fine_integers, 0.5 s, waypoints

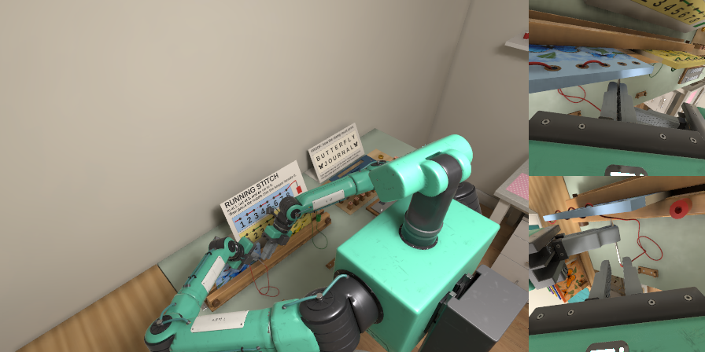R 515 81 166, -1 61 -79, 0 -79 -61, 18. L 553 104 140, 1 -62 -79, 1 -79 62, 3. Base. Camera -138 554 1279, 60 -45 -66, -63 -77 -5
51506,8051,16560,-24800,-62,96,1759,55307,10420,14021,24759,155,17,260,0,0,0

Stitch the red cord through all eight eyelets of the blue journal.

51505,7994,16572,-24835,-100,138,1759,55402,10579,14025,24758,152,14,0,10,2,-8
